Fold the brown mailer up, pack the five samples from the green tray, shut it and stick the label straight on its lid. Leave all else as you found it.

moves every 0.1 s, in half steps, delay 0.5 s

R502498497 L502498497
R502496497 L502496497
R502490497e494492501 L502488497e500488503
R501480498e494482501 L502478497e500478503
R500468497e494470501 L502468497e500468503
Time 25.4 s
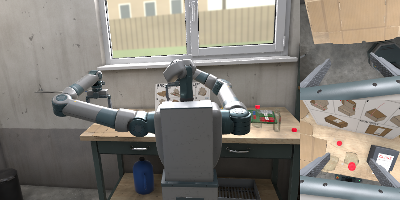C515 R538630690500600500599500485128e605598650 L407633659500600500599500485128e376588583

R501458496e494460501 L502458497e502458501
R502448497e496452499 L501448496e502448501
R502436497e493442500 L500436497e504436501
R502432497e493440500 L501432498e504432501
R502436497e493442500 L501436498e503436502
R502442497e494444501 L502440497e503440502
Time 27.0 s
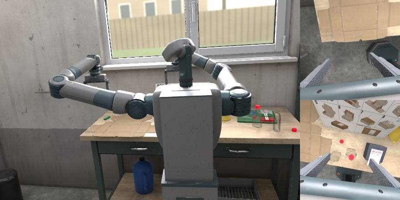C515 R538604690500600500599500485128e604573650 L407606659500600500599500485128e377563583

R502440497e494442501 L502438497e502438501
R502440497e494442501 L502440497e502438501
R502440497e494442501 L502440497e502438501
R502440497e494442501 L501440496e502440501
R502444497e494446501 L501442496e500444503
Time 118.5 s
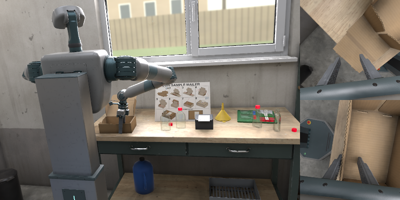C515 R435672681485599502517500599049e521573658 L365665710502600498566497425073e294557687

L498502503502504501500
hold
hold
L502518497
L504532495
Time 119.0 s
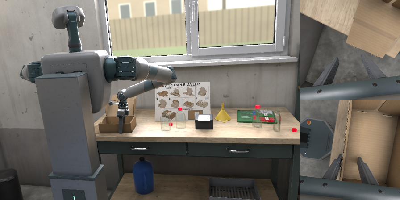C515 R435672681485599502517501599049e521573658 L352668719495600500537502407074e291556685

L504532495
L505520496
L515508496e516500509
L525500496
L525490496
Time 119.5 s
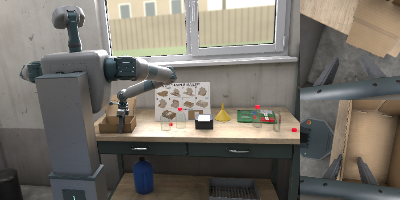C515 R435672681485599502517500599049e521573658 L352669719495600501536503407074e291556685

L517480498
L517466498
L520454497
L525448496498498496500
L532446494499498494500
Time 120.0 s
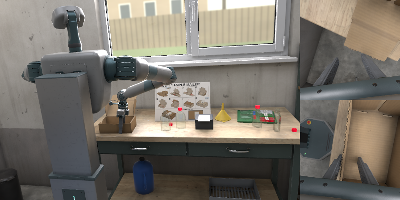C515 R435672681485599502517501599049e521573658 L354672718495600501536503407073e294558687

L539448494499498492500
L546452492499498492500
L554462485499498492500
L558476479499498492500e517492510
L562496471498498489500e516500509
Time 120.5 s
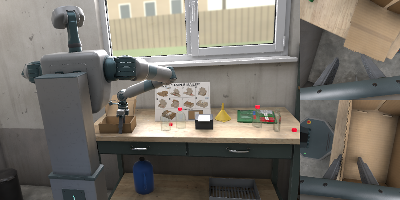C515 R435672681485599502517501598049e521573658 L356665718494600501536503407073e294555687

L557516468498498486500
L543534470496498479500
L532542474495500474500
L533516480497500478500
L546478485
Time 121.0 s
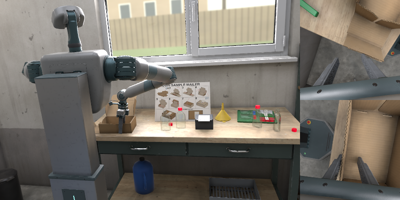C515 R435672681485599502517500598049e521573658 L366657715500600500536500407073e296551688

L565452486498500486500
L582446484496500482500
L590458483492496474500
L593474480487494470500e515514506
L584488478482488471500e518524506
